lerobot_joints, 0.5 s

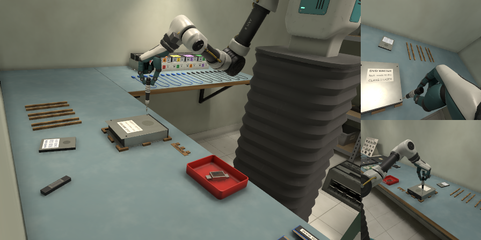R joints 0 20 116 -7 -89 50, 412 -378 971, 4 2 -100, 69 -72 1, 5, tips 15 32 124, 16 60 125, 6 44 66, -10 40 59, -20 38 54. Torso joints 456. Base. Camera 968 363 1226, -65 -65 -40, -73 67 9
{"j1.pos": 0.0, "j2.pos": 20.0, "j3.pos": 116.0, "j4.pos": -7.3, "j5.pos": -89.2, "j6.pos": 49.8, "grip.pos": 5, "thumb_x.pos": 15.2, "thumb_y.pos": 32.3, "thumb_z.pos": 124.1, "index_x.pos": 16.0, "index_y.pos": 59.7, "index_z.pos": 124.8, "middle_x.pos": 6.3, "middle_y.pos": 44.2, "middle_z.pos": 66.2, "ring_x.pos": -9.6, "ring_y.pos": 40.0, "ring_z.pos": 59.0, "little_x.pos": -20.1, "little_y.pos": 38.5, "little_z.pos": 54.0, "t1.pos": 456.4, "forward.pos": 0.0, "left.pos": 0.0, "turn_left.pos": 0.0}

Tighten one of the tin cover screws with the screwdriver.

{"j1.pos": -10.7, "j2.pos": 52.9, "j3.pos": 117.3, "j4.pos": 45.9, "j5.pos": -59.1, "j6.pos": 14.1, "grip.pos": 0, "thumb_x.pos": 16.9, "thumb_y.pos": 43.4, "thumb_z.pos": 120.7, "index_x.pos": 17.5, "index_y.pos": 49.8, "index_z.pos": 121.5, "middle_x.pos": 6.2, "middle_y.pos": 44.2, "middle_z.pos": 66.1, "ring_x.pos": -9.9, "ring_y.pos": 40.4, "ring_z.pos": 59.0, "little_x.pos": -19.4, "little_y.pos": 38.8, "little_z.pos": 54.3, "t1.pos": 456.4, "forward.pos": 0.1, "left.pos": 0.0, "turn_left.pos": 0.0}
